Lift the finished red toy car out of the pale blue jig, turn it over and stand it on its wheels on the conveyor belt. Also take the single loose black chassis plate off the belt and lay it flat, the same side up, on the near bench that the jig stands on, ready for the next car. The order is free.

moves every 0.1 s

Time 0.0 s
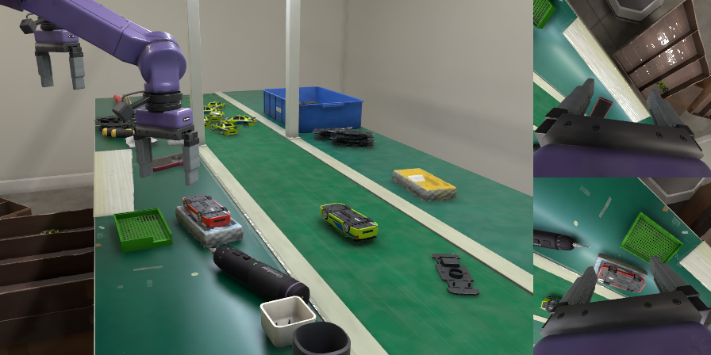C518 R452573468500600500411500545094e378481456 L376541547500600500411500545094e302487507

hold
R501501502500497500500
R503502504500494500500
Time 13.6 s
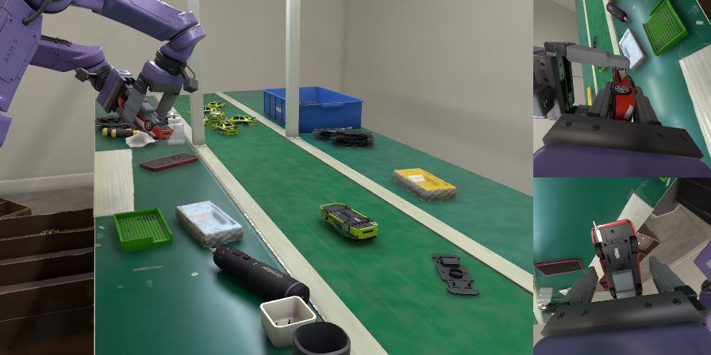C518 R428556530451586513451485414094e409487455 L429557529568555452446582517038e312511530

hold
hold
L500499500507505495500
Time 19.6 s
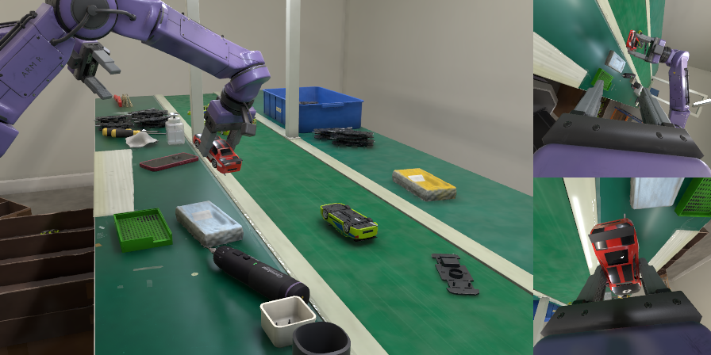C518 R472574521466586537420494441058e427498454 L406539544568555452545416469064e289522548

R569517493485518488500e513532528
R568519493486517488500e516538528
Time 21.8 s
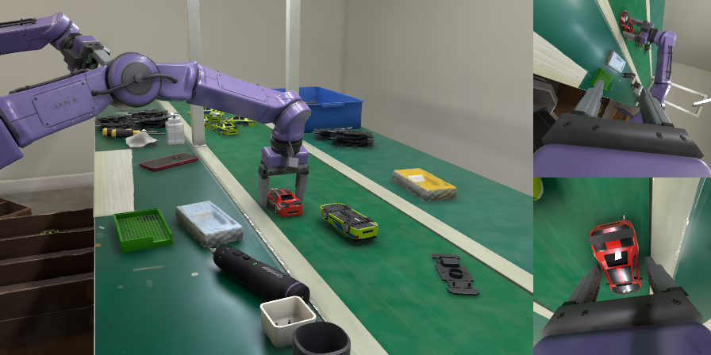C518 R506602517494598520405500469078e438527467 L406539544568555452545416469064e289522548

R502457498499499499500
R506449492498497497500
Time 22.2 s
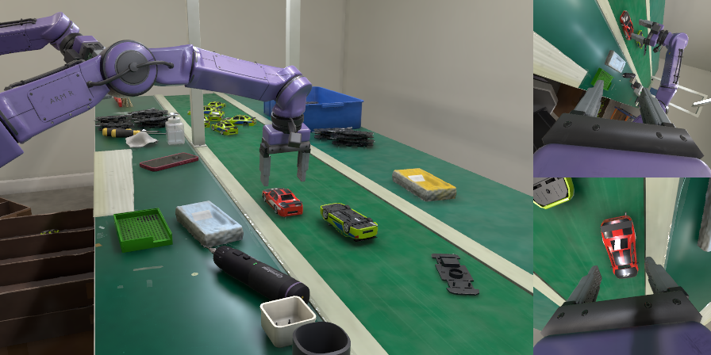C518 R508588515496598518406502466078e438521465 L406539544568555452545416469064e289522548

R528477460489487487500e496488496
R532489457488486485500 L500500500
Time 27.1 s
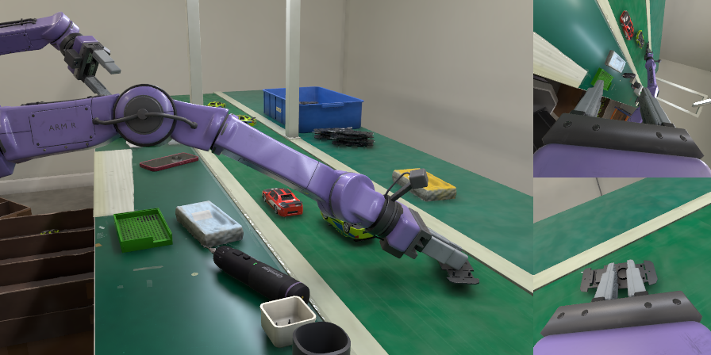C518 R578594433587549495494500400020e452535437 L406539544568555452545416469064e289522548

R473443492500508500500
R457451484500515500500
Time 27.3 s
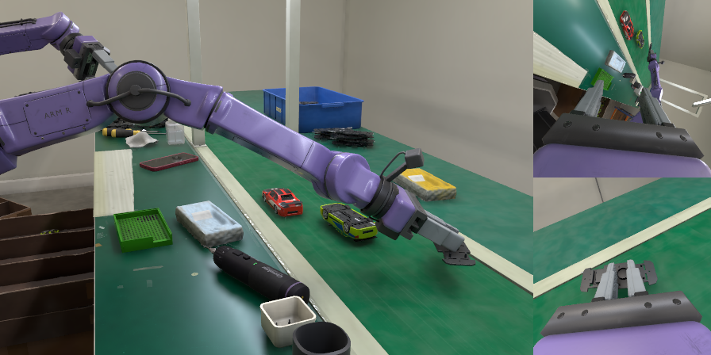C518 R575586433587549493492500400020e450526440 L406539544568555452545416469064e289522548

R444462476500521500500
R435477470500526500500
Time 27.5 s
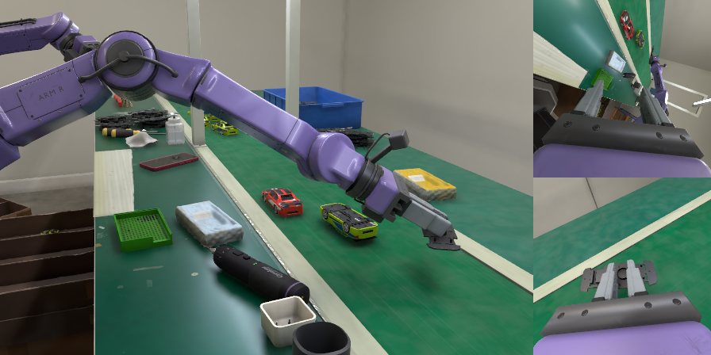C518 R567579430586549486483500401020e444517448 L406539544568555452545416469064e289522548

R432487468500528499500
R430494468499528499500
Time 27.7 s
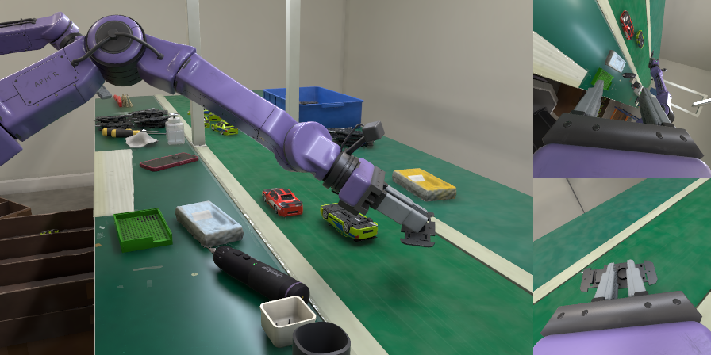C518 R556577426583549474469501405020e437513458 L406539544568555452545416469064e289522548

R430498470499528500500 L500500500
R429499471499528500500
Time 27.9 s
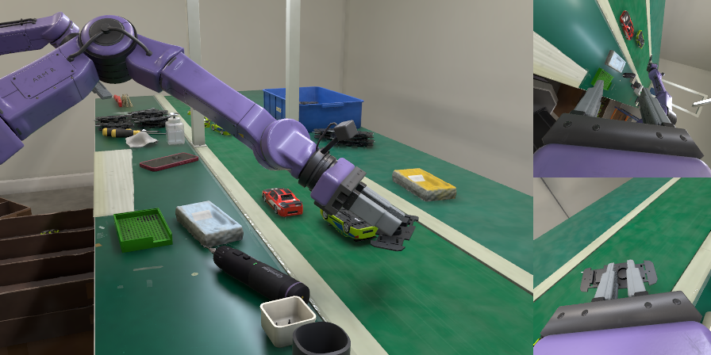C518 R546576421579548462456500410020e431514468 L406539544568555452545416469064e289522548

R428500472500528500500
R428501472500528500500
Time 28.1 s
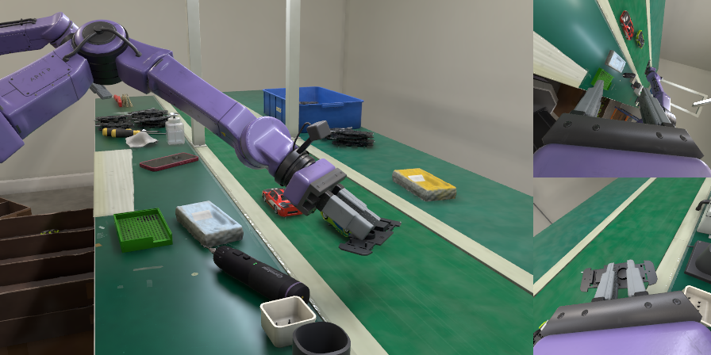C518 R535576416572548451443500418020e425516476 L406539544568555452545416469064e289522548

R428501472500528500500
R428501472499528501500
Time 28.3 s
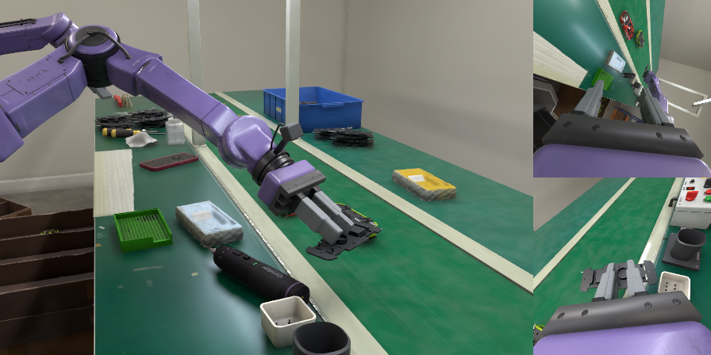C518 R523576412564548441432501427020e420518482 L406539544568555452545416469064e289522548

R427501473499528501500
R426502473499528501500
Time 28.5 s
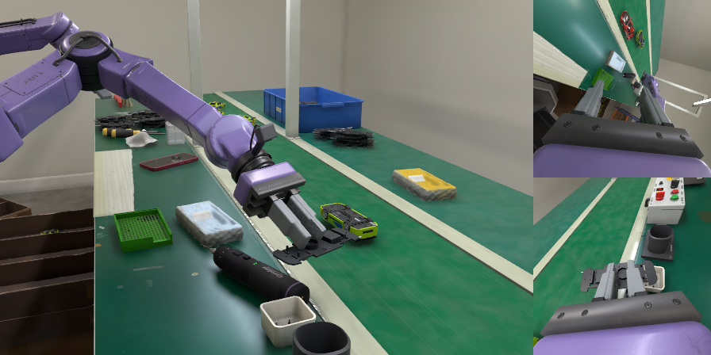C518 R512576408555548432422500438020e415520486 L406539544568555452545416469064e289522548

R426502474500528500500e474517520
R426502474500528500500
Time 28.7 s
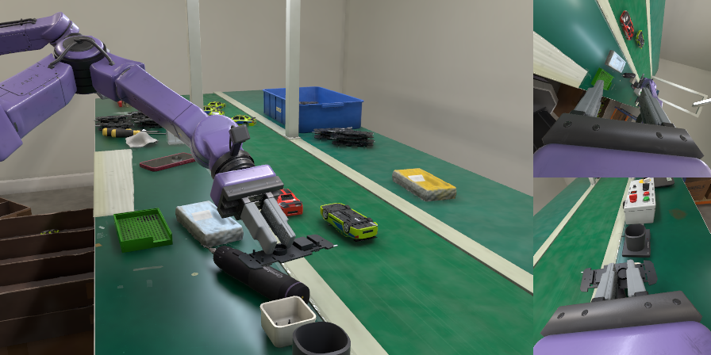C518 R501576404544548424414500450020e410522489 L406539544568555452545416469064e289522548

R427503475500528500500
R427510476500527501500
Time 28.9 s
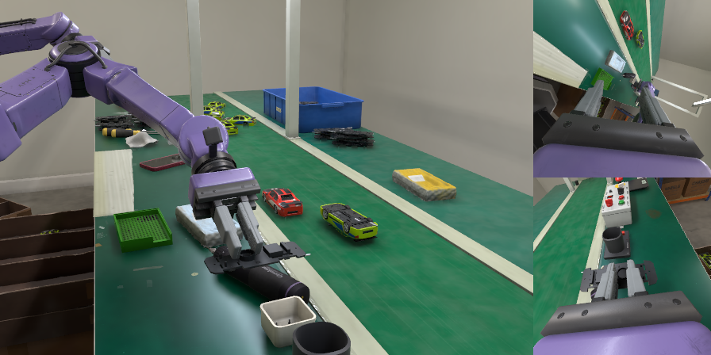C518 R489576400533549419407501463020e407524491 L406539544568555452545416469064e289522548

R431521477500526501500
R444538481499521501500
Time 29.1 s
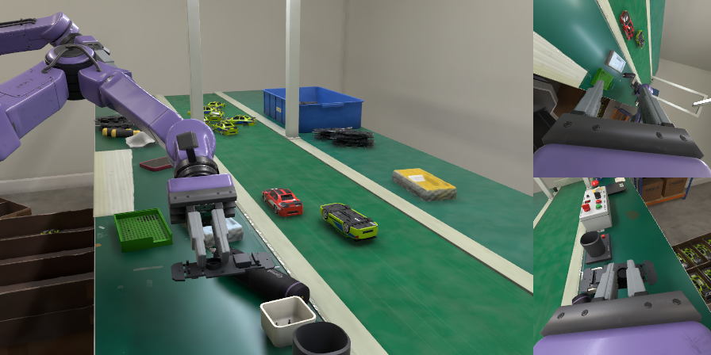C518 R478578396521549415403501476020e404526493 L406539544568555452545416469064e289522548

R460552487499516501500e508534506
R477556493e511536504
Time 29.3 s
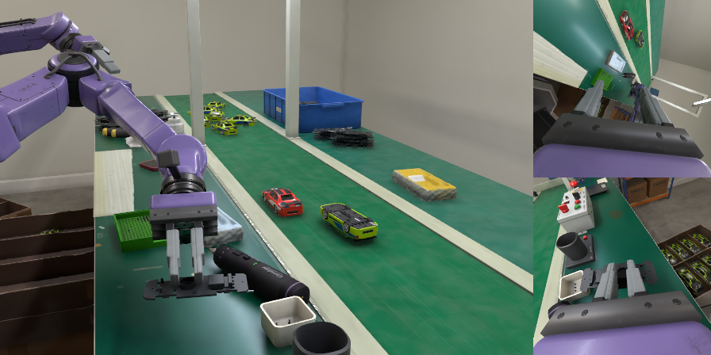C518 R471585393512548413401501486020e405531494 L406539544568555452545416469064e289522548

R488551496e512531501
R495539498e509523500
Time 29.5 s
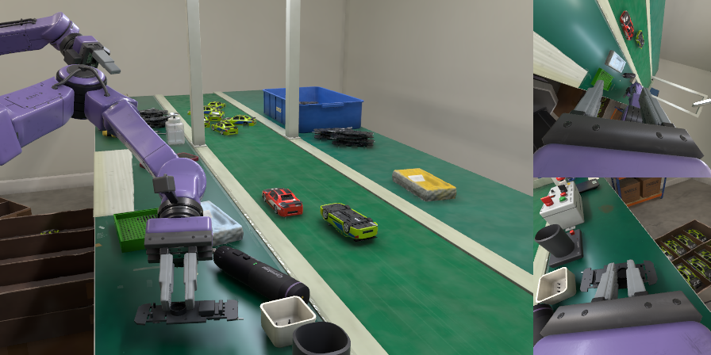C518 R468594393509548413401500490020e407537494 L406539544568555452545416469064e289522548

R498527499e506516500
R499516500
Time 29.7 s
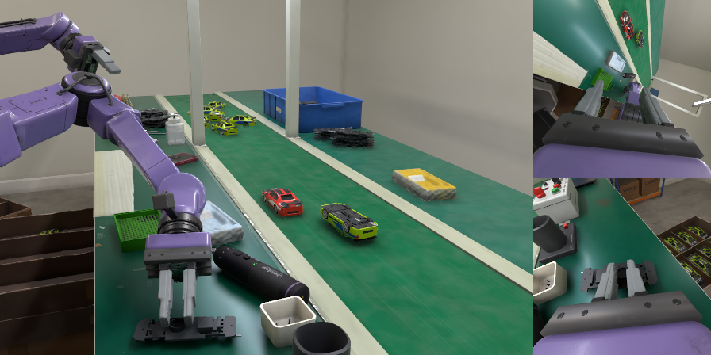C518 R468599392509548413400500490020e408540494 L406539544568555452545416469064e289522548

hold
hold
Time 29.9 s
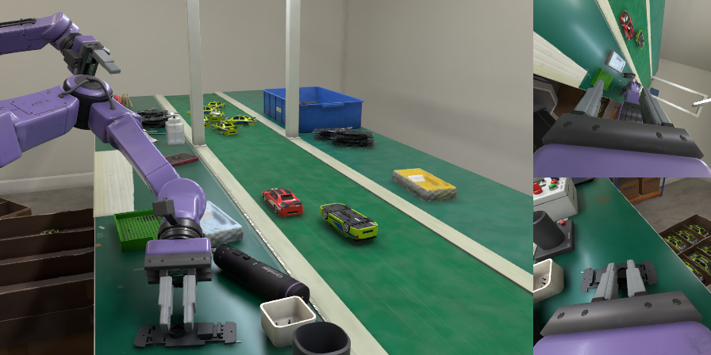C518 R468601392509548413400500490020e408541494 L406539544568555452545416469064e289522548

hold
hold
R500500500
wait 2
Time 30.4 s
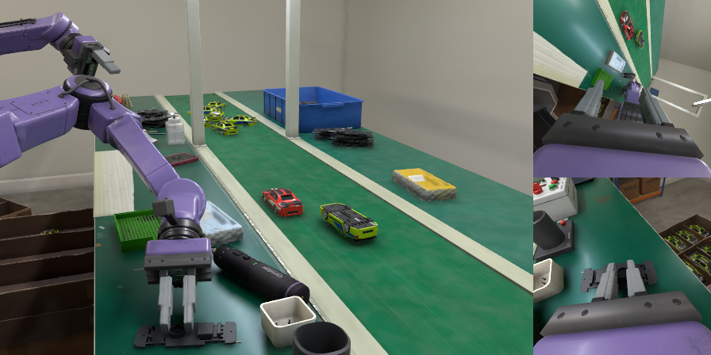C518 R468601392509548413401500490020e408541494 L406539544568555452545416469064e289522548

hold
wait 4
R500500500500500500510
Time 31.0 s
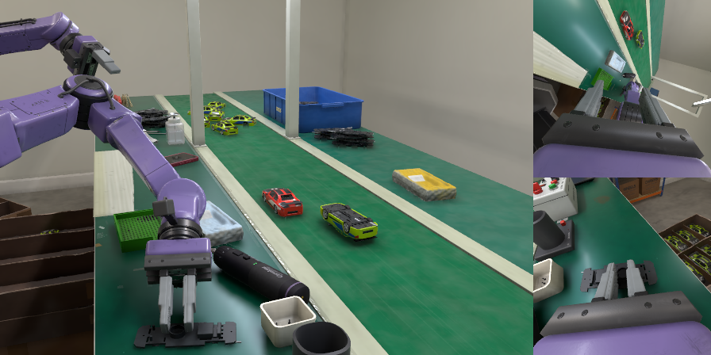C518 R468601392509548413401500490020e408541494 L406539544568555452545416469064e289522548

R500500500500500500508
hold
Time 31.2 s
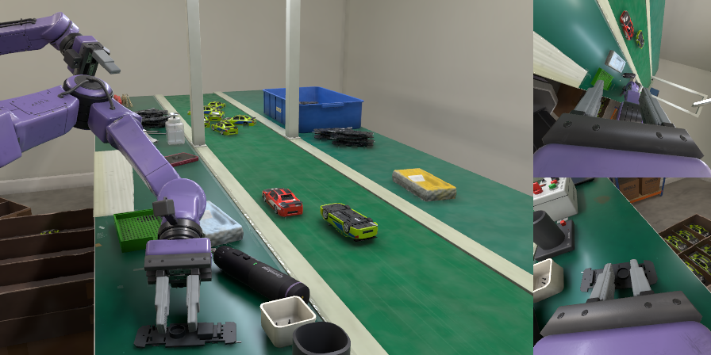C518 R468601392509548413401500490028e408541494 L406539544568555452545416469064e289522548

R500497500
R500492500
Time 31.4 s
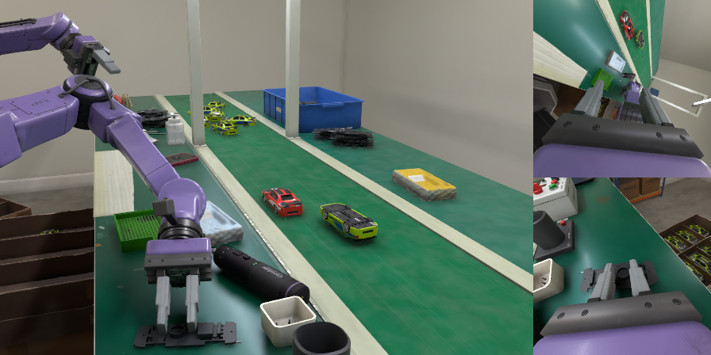C518 R468601392509548413401500490028e408541495 L406539544568555452545416469064e289522548

R500482500
R500473500501500500540
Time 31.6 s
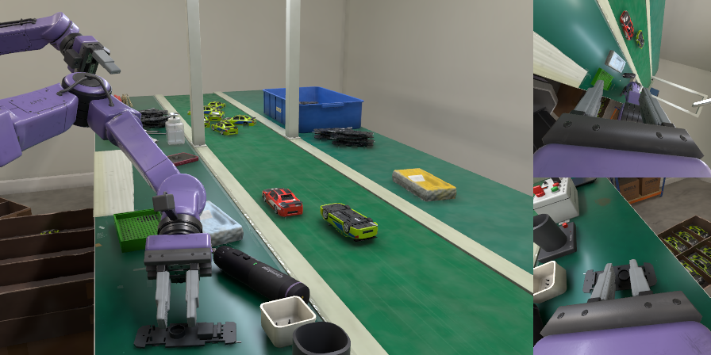C518 R468598392509548413401500490033e408539494 L406539544568555452545416469064e289522548

R500464500501500500540
R500459500500500500521
